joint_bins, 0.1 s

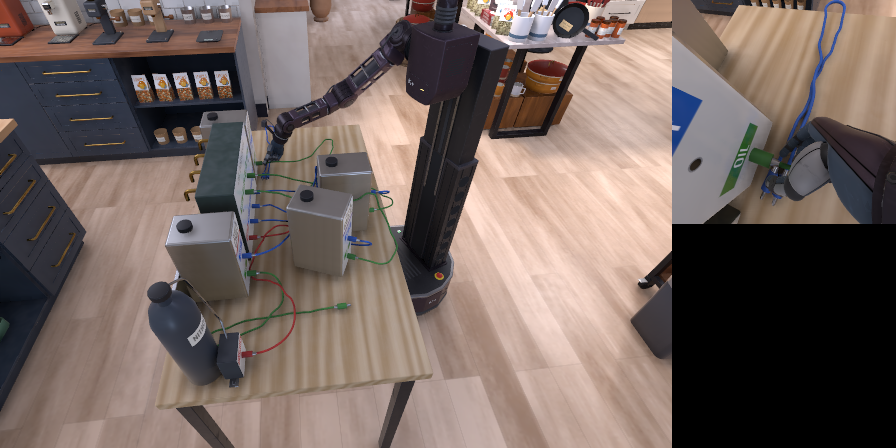R joints 36 23 -23 51 20 -58 139, 623 -302 910, 71 32 -62, -27 -69 -67, 16, tips 13 19 104, 13 60 105, 5 36 62, -8 35 54, -18 33 51. Torso joints 851. Base. Camera 947 964 1830, -32 -62 -71, -89 47 0

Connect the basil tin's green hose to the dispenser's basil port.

124 132 127 139 130 123 131 48 128 128 128 128 128 128 128 128 128 128 128 128 128 128 127 128 128 128 128
